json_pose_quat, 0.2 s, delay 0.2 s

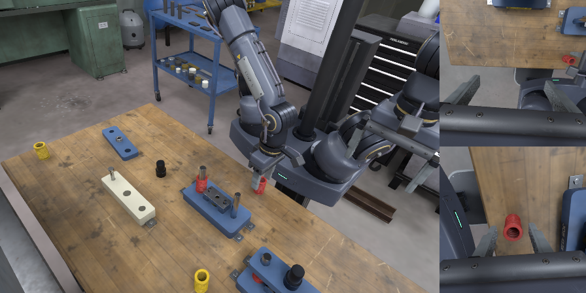R 290 49 49, 0 0 -100, 100 0 0, 52. L 293 289 290, 0 0 -100, 0 -100 0, 110. Base. Camera 806 317 636, -58 -50 -64, -71 70 9
{"right": {"position": [0.290, 0.049, 0.049], "rotation": [0.001, 0.706, 0.709, 0.003], "gripper": 0.052}, "left": {"position": [0.293, 0.289, 0.290], "rotation": [0.000, 1.000, 0.000, -0.001], "gripper": 0.110}, "base": [0.000, 0.000, 0.000]}

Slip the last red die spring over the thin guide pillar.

{"right": {"position": [0.290, 0.048, 0.048], "rotation": [0.001, 0.706, 0.708, 0.002], "gripper": 0.012}, "left": {"position": [0.294, 0.289, 0.290], "rotation": [0.000, 1.000, 0.000, 0.000]}}
